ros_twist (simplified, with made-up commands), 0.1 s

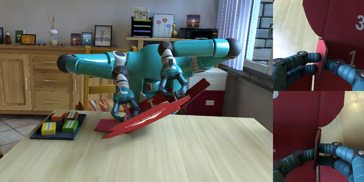R 604 -142 54, 68 19 -71, 0 -96 -26, 0, tips 0 -10 131, 12 7 130, -12 4 130. L 609 46 166, 68 15 -72, 0 -98 -21, 0, tips 0 11 131, 12 -3 129, -12 -8 131. Base. Camera 1584 -83 422, -97 -2 -24, -3 100 3

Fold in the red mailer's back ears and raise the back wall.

right_twist: {linear: {x: 0.003, y: -0.040, z: -0.025}, angular: {x: 0.61, y: 0.01, z: -0.02}}
right_gripper: {position: 0.000}
right_thumb: {thumb_x: 0.000, thumb_y: 0.000, thumb_z: 0.000}
right_index: {index_x: 0.000, index_y: 0.000, index_z: 0.000}
right_middle: {middle_x: 0.000, middle_y: 0.000, middle_z: 0.000}
left_twist: {linear: {x: 0.001, y: -0.055, z: 0.045}, angular: {x: 0.09, y: 0.01, z: -0.03}}
left_gripper: {position: 0.000}
left_thumb: {thumb_x: 0.000, thumb_y: -0.011, thumb_z: -0.012}
left_index: {index_x: 0.000, index_y: -0.006, index_z: 0.014}
left_middle: {middle_x: 0.000, middle_y: 0.013, middle_z: -0.014}
cmd_vel: {linear: {x: 0.000, y: 0.000}, angular: {z: 0.00}}
